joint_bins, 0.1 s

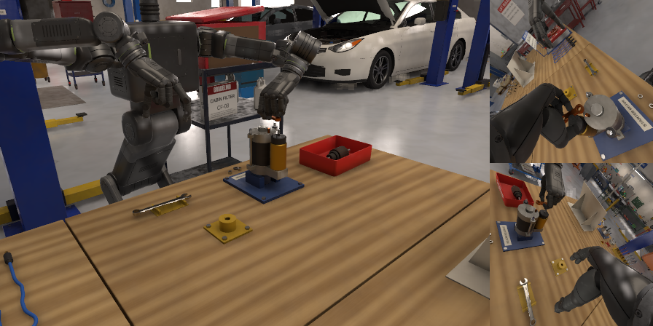R joints 126 73 -114 126 -91 58 -156, 403 -246 1081, 0 0 -100, 87 50 0, 92, tips 15 -7 124, 24 100 125, 6 100 125, -10 40 66, -22 39 59. L joints 83 26 -73 75 108 -76 -51, 509 38 1021, 0 -1 -100, 12 99 -1, 2, tips 18 -34 106, 18 -57 108, 6 -45 64, -10 -42 57, -22 -42 52. Torso joints 323. Base. Camera 1147 -740 1312, -64 66 -39, 72 69 -2

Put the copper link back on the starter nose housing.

128 128 128 128 128 128 128 245 128 128 128 128 128 128 128 128 128 128 128 128 128 128 128 126 128 128 127 127 129 126 0 128 128 128 128 128 128 128 128 128 128 128 128 128 128 128 128 128 128 128
